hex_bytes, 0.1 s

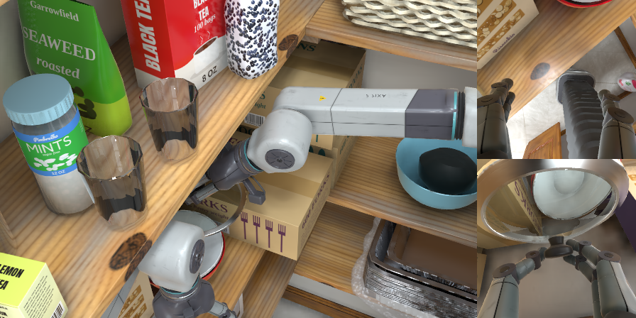R -115 740 704, -69 66 28, -46 -10 -88, 24, tips 0 -21 145, 12 23 146, -12 18 146. L -112 837 450, 0 100 0, 94 0 33, 126, tips 0 75 145, 12 -74 147, -12 -74 147. Camera 1877, -3 70 72, 100 4 0

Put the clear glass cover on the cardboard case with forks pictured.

7D070680F8677F085DED68007F1808800800800800800800800800800800800800000800800800800800800800800800
